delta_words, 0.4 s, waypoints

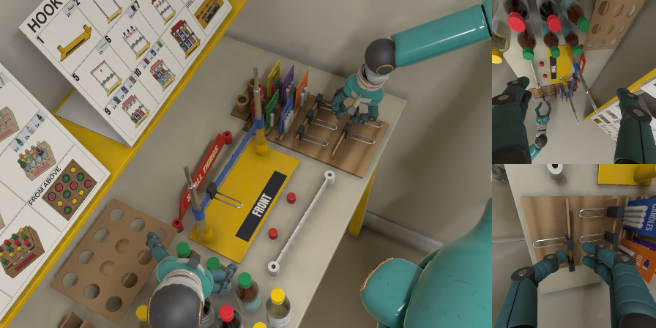R 183 1104 813, -18 98 10, -87 -20 45, 24, tips 0 -21 146, 12 20 147, -12 20 147. L -151 905 376, -6 76 64, -87 -35 34, 126, tips 0 75 145, 12 -74 147, -12 -74 147. Base. Camera 1208, -5 85 53, 100 6 0

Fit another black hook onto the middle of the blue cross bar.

R left 4 down 44 tipnear 1 close 1t500500500i500500500m500500500 L right 0 B500500500
